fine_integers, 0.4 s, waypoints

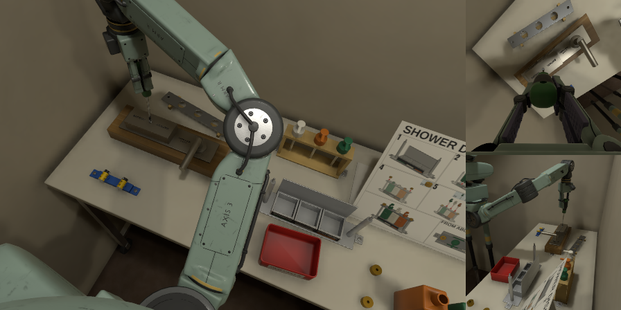R 603 407 255, 0 0 -100, -48 -88 0, 30. Base. Camera 253 -38 797, 47 23 -85, 54 -84 7
60329,40701,25513,-30421,7811,-19,3025,0,0,0

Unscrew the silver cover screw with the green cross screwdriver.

60321,40728,25346,-30112,8841,-3,2098,-42,28,4
